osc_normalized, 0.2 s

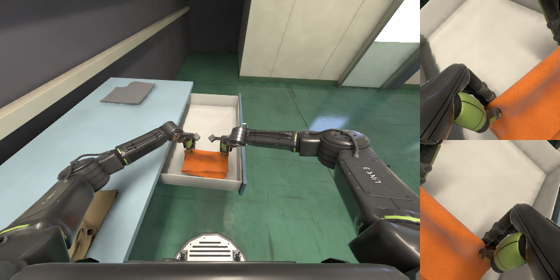R 546 -66 770, -14 11 -98, 99 10 -13, 3, tips 16 29 124, 21 47 125, 3 48 126, -13 47 121, -28 49 109. L 563 98 768, -17 -7 -98, -94 31 14, 3, tips 17 -29 124, 21 -48 125, 4 -47 126, -13 -47 122, -28 -49 110. Base. Head 0 49. Camera 102 0 1376, 66 0 -75, 0 -100 0

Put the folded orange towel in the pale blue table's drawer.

[0.087, -0.010, -0.070, 0.001, 0.043, 0.003, 1.00, 0.000, 0.000, 0.000, 0.000, 0.000, 0.000, 0.000, 0.000, 0.000, 0.000, 0.000, 0.000, 0.000, 0.000, 0.000, 0.088, -0.007, -0.070, -0.005, 0.041, -0.002, 1.00, 0.000, 0.000, 0.000, 0.000, 0.000, 0.000, 0.000, 0.000, 0.000, 0.000, 0.000, 0.000, 0.000, 0.000, 0.000, 0.000, 0.000, 0.000, 0.000, 0.000]
